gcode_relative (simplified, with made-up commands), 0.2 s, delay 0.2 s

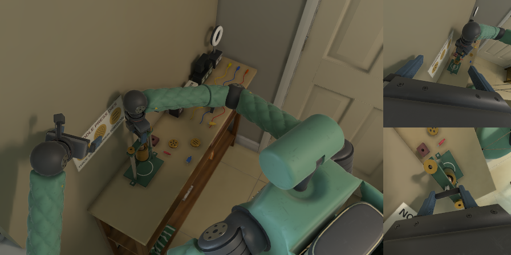R 680 147 267, 2 0 -100, -100 0 -2, 55. L 601 390 560, 55 -58 -60, -78 -62 -11, 110. Camera -99 564 1467, 45 -41 -80, -64 -77 3

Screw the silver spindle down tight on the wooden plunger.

T1 G91 G1 X0.0 Y0.1 Z0.0 A0.0 B0.0 C0.0 S68.3
T2 G91 G1 X0.1 Y-0.2 Z0.0
